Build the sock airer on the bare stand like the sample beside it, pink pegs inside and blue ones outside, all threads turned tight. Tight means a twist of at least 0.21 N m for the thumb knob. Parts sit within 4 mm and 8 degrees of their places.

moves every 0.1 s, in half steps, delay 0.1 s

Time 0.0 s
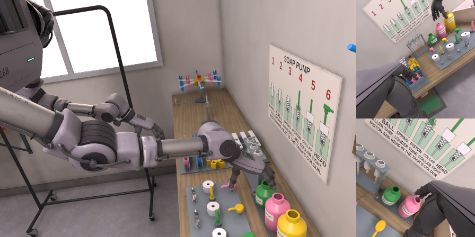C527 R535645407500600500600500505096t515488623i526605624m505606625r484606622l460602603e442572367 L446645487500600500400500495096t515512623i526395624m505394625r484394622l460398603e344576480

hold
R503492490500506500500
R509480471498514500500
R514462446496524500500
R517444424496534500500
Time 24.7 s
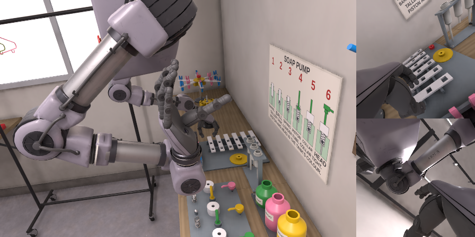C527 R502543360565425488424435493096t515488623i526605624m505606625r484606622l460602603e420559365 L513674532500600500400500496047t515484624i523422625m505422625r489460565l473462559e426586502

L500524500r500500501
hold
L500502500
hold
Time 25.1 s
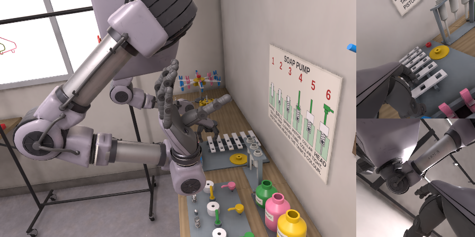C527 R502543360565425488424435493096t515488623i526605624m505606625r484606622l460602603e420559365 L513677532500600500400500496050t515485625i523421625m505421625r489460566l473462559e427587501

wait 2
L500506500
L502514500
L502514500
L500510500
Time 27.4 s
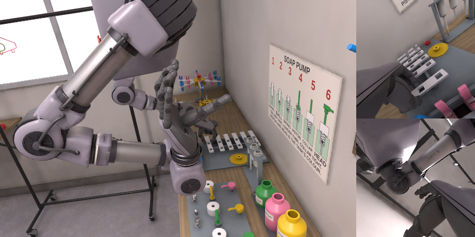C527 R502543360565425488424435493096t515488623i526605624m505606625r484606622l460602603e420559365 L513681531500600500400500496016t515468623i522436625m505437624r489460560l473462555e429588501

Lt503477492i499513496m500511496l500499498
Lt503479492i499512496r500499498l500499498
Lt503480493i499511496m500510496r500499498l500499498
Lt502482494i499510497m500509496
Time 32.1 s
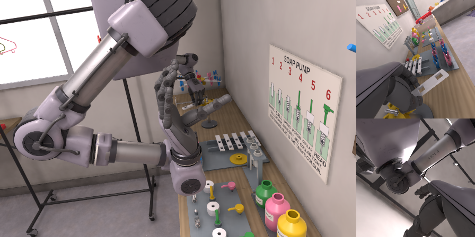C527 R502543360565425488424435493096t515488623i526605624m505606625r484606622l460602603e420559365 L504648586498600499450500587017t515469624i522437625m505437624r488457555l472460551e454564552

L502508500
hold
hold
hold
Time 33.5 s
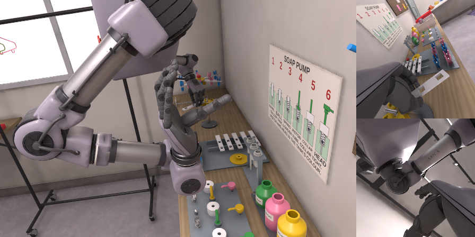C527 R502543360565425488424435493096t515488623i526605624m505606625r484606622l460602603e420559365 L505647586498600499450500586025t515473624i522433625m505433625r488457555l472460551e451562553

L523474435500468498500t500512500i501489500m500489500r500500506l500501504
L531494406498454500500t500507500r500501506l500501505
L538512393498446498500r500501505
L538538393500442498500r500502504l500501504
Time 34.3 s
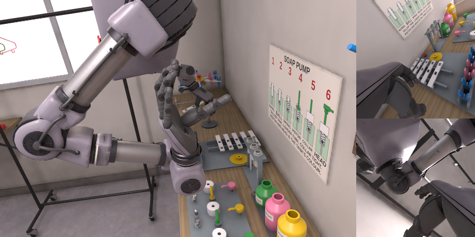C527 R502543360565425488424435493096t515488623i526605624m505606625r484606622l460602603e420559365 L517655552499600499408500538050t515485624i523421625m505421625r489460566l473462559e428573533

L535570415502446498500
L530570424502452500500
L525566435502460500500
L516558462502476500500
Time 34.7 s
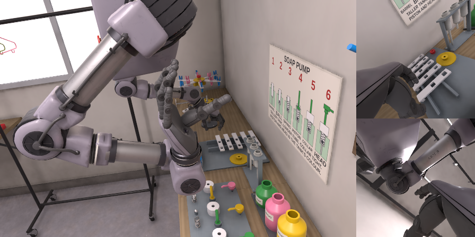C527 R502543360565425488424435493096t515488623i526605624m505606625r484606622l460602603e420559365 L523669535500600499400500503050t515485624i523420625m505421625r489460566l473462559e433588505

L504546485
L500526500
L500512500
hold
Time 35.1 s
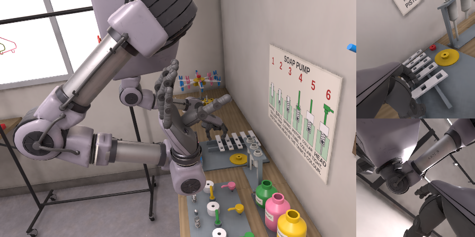C527 R502543360565425488424435493096t515488623i526605624m505606625r484606622l460602603e420559365 L524677532500600500400500496050t515485624i523420625m505421625r489460566l473462559e437590501

hold
hold
L500508498
L500516498
L502516498
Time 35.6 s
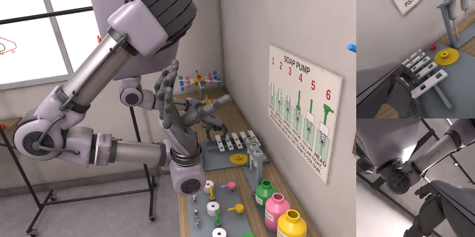C527 R502543360565425488424435493096t515488623i526605624m505606625r484606622l460602603e420559365 L524678532500600500400500496050t515485624i523420625m505421625r489460566l473462559e438591500

L502510500
hold
hold
hold
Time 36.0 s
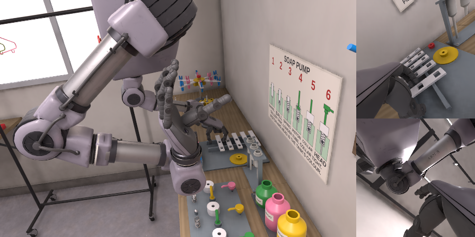C527 R502543360565425488424435493096t515488623i526605624m505606625r484606622l460602603e420559365 L525680532500600500400500496050t515485624i523420625m505421625r489460566l473462559e439591500

L498502500t500496500i500503500m500502500
L496504500t500493500i499506500m500506500
L496504500t500490500i499509500m500509500
Lt500489500i499511500m500511500
Lt500490500i499511500m500511500
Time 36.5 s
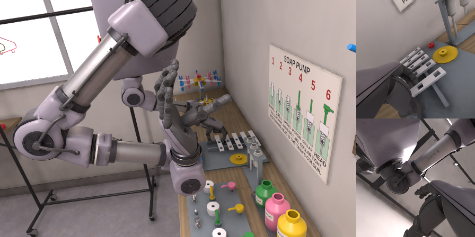C527 R502543360565425488424435493096t515488623i526605624m505606625r484606622l460602603e420559365 L524681532500600500400500496035t515478624i523428625m505428625r489460566l473462559e438591500

Lt500496500i500505500m500504500
Lt501493498i500503499m500503499r500500499l500500499
Lt502482494i499508497m500508497r500500497l500500497
Lt503471489i499514496m500514495
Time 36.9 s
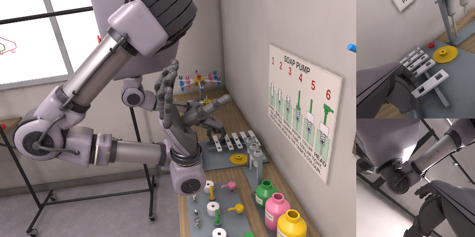C527 R502543360565425488424435493096t515488623i526605624m505606625r484606622l460602603e420559365 L524681532500600500400500496020t515469624i522435625m505435624r489460565l473462559e438591500

Lt503473489i499515495m500514494r500500497
Li499515495r500500497l500500498
Lt503473489i499516495m500514494l500500498
Lr500500497l500500498
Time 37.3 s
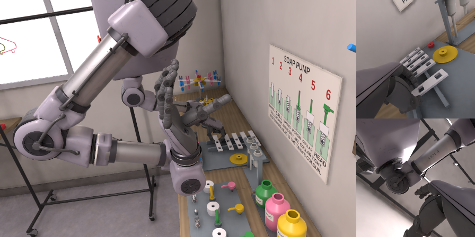C527 R502543360565425488424435493096t515488623i526605624m505606625r484606622l460602603e420559365 L524681532500600500400500496016t515467623i522436625m505436624r489460561l473462556e438591500

Lt503474489i499515495r500499497l500500498
Lt503475490i499514495m500513495l500499498
Lt503477491i499513496m500512495r500499498l500499498
Lt503478491i499512496m500511495r500499498l500499498
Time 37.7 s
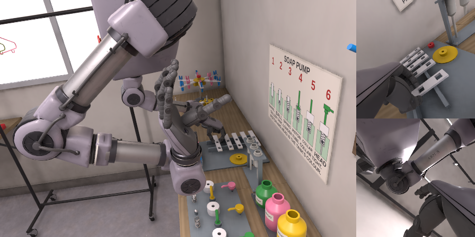C527 R502543360565425488424435493096t515488623i526605624m505606625r484606622l460602603e420559365 L524681532500600500400500496016t514468623i522436625m505437625r488459557l473461553e438591500

Lt503479492l500499498
L500498500t503480493i499511497m500510496r500499499
L500482500r500499499l500499499
L500464502500498500500
L501446510500494500500t502481493
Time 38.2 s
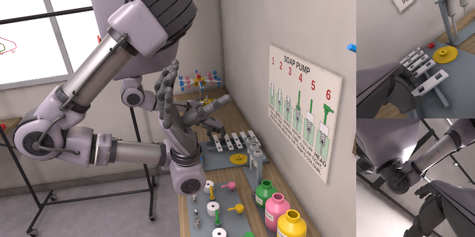C527 R502543360565425488424435493096t515488623i526605624m505606625r484606622l460602603e420559365 L524678532500600500400500496017t515468623i522436625m505437624r488458556l472460551e436590500

L505434522500488500500
L513432539500476500500m500509496
L517438556500468500500i499511496
L519440564500462500500
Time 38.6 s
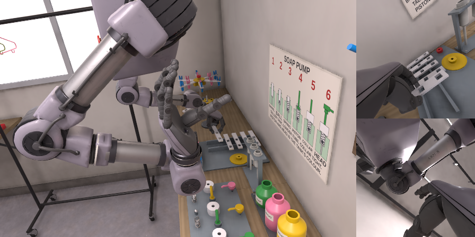C527 R502543360565425488424435493096t515488623i526605624m505606625r484606622l460602603e420559365 L526665538500600500401500484017t515468623i522436625m505437624r488457556l472460551e432588505

L518442566500462500500
L520440566500460498500t503480493m500510496
L520440566500460500500t503479492
L519440564502462500500
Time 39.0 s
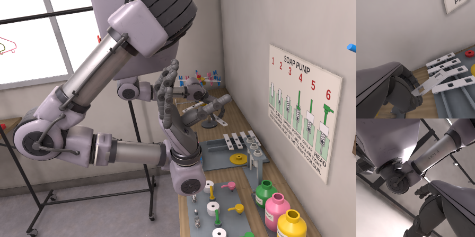C527 R502543360565425488424435493096t515488623i526605624m505606625r484606622l460602603e420559365 L529653551500600499409500457017t515468623i522436625m505437624r488457556l472460551e434586513

L519442564502462500500
L518448566500462500500i499512496m500511495
L520456570500462500500
L521470576500462500500
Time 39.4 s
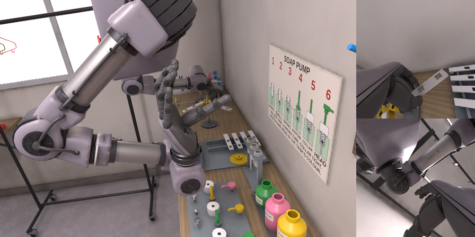C527 R502543360565425488424435493096t515488623i526605624m505606625r484606622l460602603e420559365 L533641565500600500424500435017t515468623i522436625m505437624r488457556l472460551e439584522

L523484580502462500500t502478492m500511496
L523494580502462500500
L520500572502468500500
L512516549500478500500
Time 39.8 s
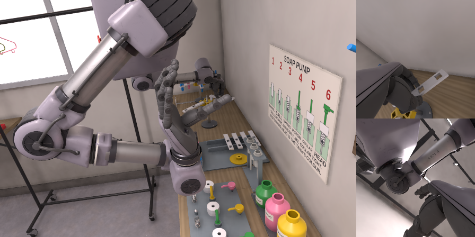C527 R502543360565425488424435493096t515488623i526605624m505606625r484606622l460602603e420559365 L538638582501600500445500417017t515468623i522436625m505437625r488457556l472460551e451584527

L507530525500488500500
L503528506t503480493m500511495
hold
L500502500
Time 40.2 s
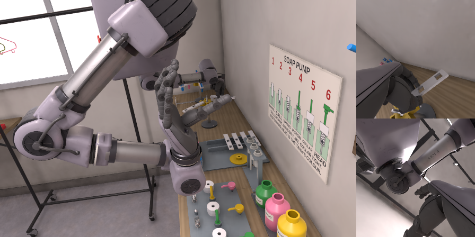C527 R502543360565425488424435493096t515488623i526605624m505606625r484606622l460602603e420559365 L539643587501600500452500413017t515468623i522436625m505437624r488457556l472460551e455585526

hold
hold
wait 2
L500502502500502498500
L500504502497502494500
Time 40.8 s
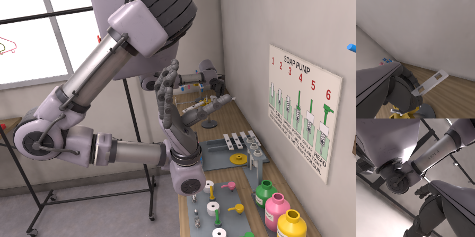C527 R502543360565425488424435493096t515488623i526605624m505606625r484606622l460602603e420559365 L540643587501600500451501413017t515468624i522437625m505437624r488457556l472460551e455585526

L498506502
L500508500
L500508498
L502506496
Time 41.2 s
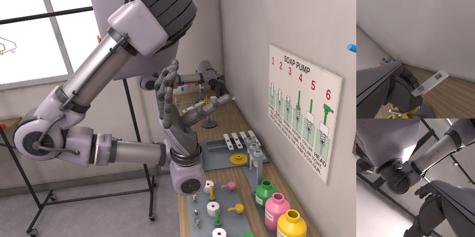C527 R502543360565425488424435493096t515488623i526605624m505606625r484606622l460602603e420559365 L539644587503600499451500413017t515468624i522437625m505437624r488457556l472460551e454585526

L500508498
L500512500
L500512502502500502500
L500512500
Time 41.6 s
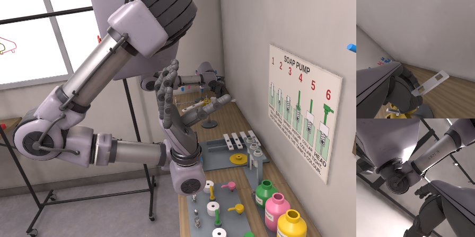C527 R502543360565425488424435493096t515488623i526605624m505606625r484606622l460602603e420559365 L539647587503600499451501413017t515468624i522437625m505437624r488457556l472460551e455585525

L500510500
L500512500
L500512500500500502500
L500510500
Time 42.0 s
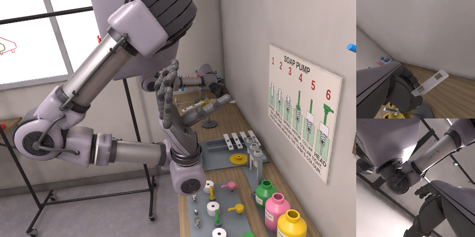C527 R502543360565425488424435493096t515488623i526605624m505606625r484606622l460602603e420559365 L539649587502600500451501413017t515468624i522437625m505437624r488457556l472460551e457586524

L500506500
hold
hold
hold
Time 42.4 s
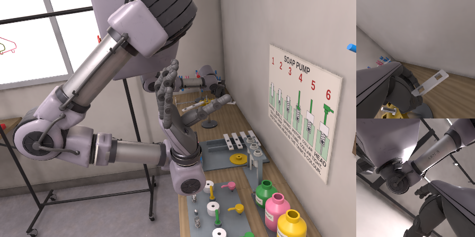C527 R502543360565425488424435493096t515488623i526605624m505606625r484606622l460602603e420559365 L539650587502600500451501413017t515468624i522437625m505437624r488457556l472460551e457586524

Lt501489497i500506498m500505498
Lt499500500i500501500m500501500
L500498502t500501500i500499500m500499500
Li500499500
L500498500t500500499i500499500m500499500
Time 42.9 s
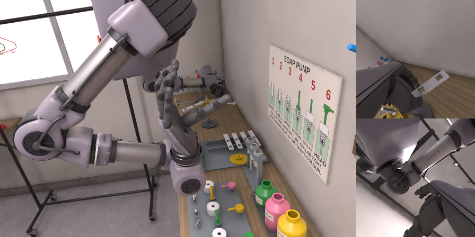C527 R502543360565425488424435493096t515488623i526605624m505606625r484606622l460602603e420559365 L539649587501600500451501413020t515471624i522435625m505436625r488457556l472460551e457586524

L500496500i500499500m500499500
L498482498t500505500i500495500m500495500r500500501
L500468496500502500500t500510500i501491500m500491500r500502505l500501504
L499466474500512500500t500512501i501489500m500488500r500501505l501503505
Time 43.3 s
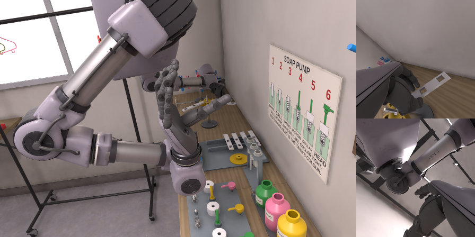C527 R502543360565425488424435493096t515488623i526605624m505606625r484606622l460602603e420559365 L539646586502600500450501413030t515475624i523430625m505431625r488458557l472460551e455586525

L498474450500524500500t500511501i501490501m500490501r500501505l501502506
L494486430500532502500i501494500r500501505l500501505
L493498422500536502500r500501505
L495512424500536500500m500499500l500500502
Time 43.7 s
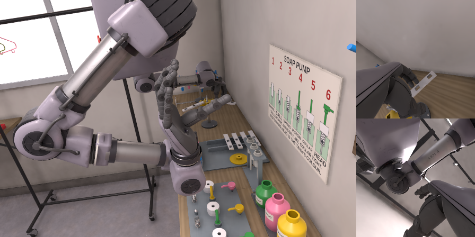C527 R502543360565425488424435493096t515488623i526605624m505606625r484606622l460602603e420559365 L538642574501600501434501425050t515486625i523421625m505421626r489460564l473462558e447586522

L494524426498536500500r500500502
L494536430498538500500
L496544434500538500500
L497552436500536500500
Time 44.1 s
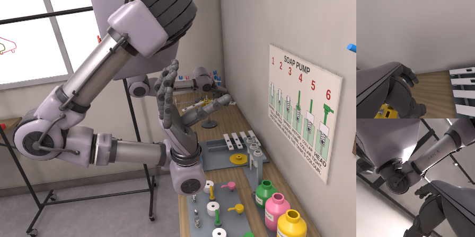C527 R502543360565425488424435493096t515488623i526605624m505606625r484606622l460602603e420559365 L537649559500600501416501446051t514486625i523421625m505421625r489460566l473462559e442588514

L497552438498536500500
L495552436498536500500
L495552436500538500500
L495552436500538500500
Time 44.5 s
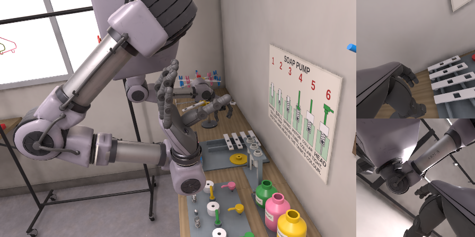C527 R502543360565425488424435493096t515488623i526605624m505606625r484606622l460602603e420559365 L536660546500600500405500470051t514486625i523421625m505421625r489460566l473462559e442591506

L497552440500536500500
L496554444500534500500
L496552452500528500500
L497548470500518500500
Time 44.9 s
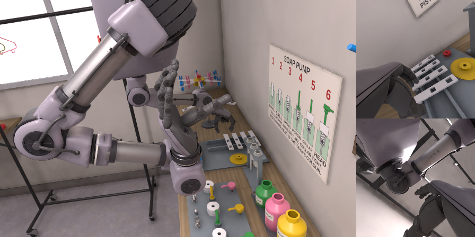C527 R502543360565425488424435493096t515488623i526605624m505606625r484606622l460602603e420559365 L536671534500600501400500493051t514486625i523421625m505421625r489460566l473462559e444592500

L499540490
L500524500
L500510500
hold
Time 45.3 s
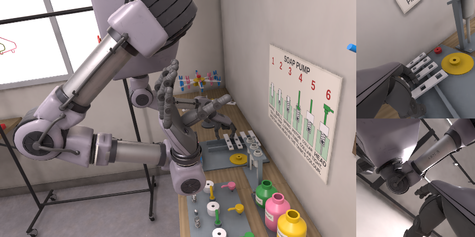C527 R502543360565425488424435493096t515488623i526605624m505606625r484606622l460602603e420559365 L535677532500600500400500496051t515486625i523421625m505421625r489460566l473462559e447593499

hold
hold
L500508500
L500516500
L500516500
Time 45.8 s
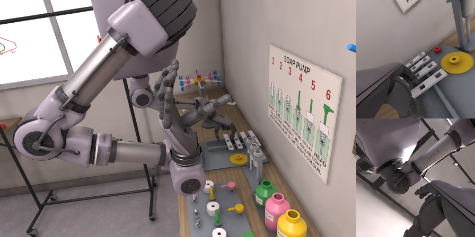C527 R502543360565425488424435493096t515488623i526605624m505606625r484606622l460602603e420559365 L535679532500600500400500496051t515486625i523421625m505421625r489460566l473462559e448593499

L500510500
L500506500
hold
hold
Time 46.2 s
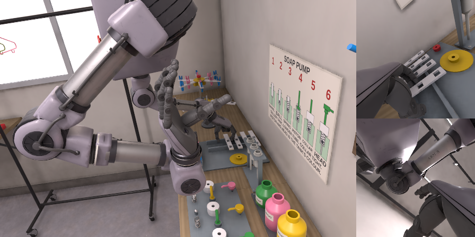C527 R502543360565425488424435493096t515488623i526605624m505606625r484606622l460602603e420559365 L535680532500600500400500496051t515486625i523421625m505421625r489460566l473462559e448593499

hold
L498500498t500496500i500503500m500504500
L496502498t500493500i499507500m500507500
Lt500490500i499510500m500510500
L498504500t500489500i499511500m500511500
Lt500489500i499511500m500511500
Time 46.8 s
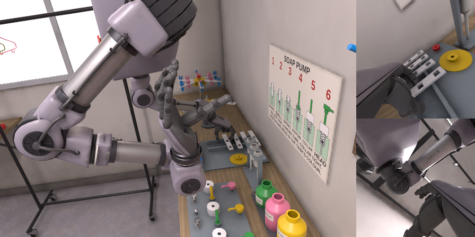C527 R502543360565425488424435493096t515488623i526605624m505606625r484606622l460602603e420559365 L535681532500600500400500496035t515478625i523429625m505429626r489460566l473462559e448593499

Lt500491500i500505500m500505500
Lt500496500i500505500m500505500
Lt501496499i500502500m500503499
Lt502487496i499508498m500508497r500500498l500500498
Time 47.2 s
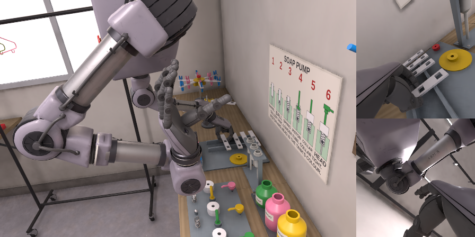C527 R502543360565425488424435493096t515488623i526605624m505606625r484606622l460602603e420559365 L535681532500600500400500496020t514471625i522436626m505437626r489460566l473462559e448593499

Lt503477491i499511496m500511495r500500497
Lt502481493i499510497m500509496l500500497
Li499511497m500510496r500500497
Lt501483495r500500497l500500498
